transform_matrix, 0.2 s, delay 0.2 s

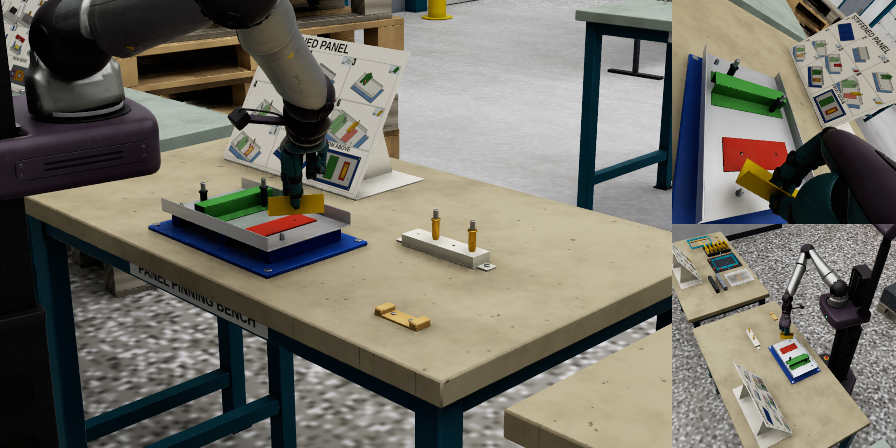R 400 7 109, 3 8 -100, 40 91 8, 0, tips 15 40 124, 24 52 125, 7 53 125, -10 42 56, -22 42 51. Camera -414 -1499 653, 48 81 -32, 86 -51 -2
matrix: -0.914 0.404 0.034 0.400 0.405 0.911 0.075 0.007 -0.001 0.083 -0.997 0.109; gripper: 0.000; thumb: 0.015 0.040 0.124; index: 0.024 0.052 0.125; middle: 0.007 0.053 0.125; ring: -0.010 0.042 0.056; little: -0.022 0.042 0.051

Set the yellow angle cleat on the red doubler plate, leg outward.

matrix: -0.996 0.088 0.007 0.408 0.088 0.990 0.107 0.047 0.002 0.107 -0.994 0.104; thumb: 0.017 0.054 0.119; index: 0.022 0.044 0.123; middle: 0.006 0.046 0.121; ring: -0.011 0.042 0.057; little: -0.021 0.042 0.051
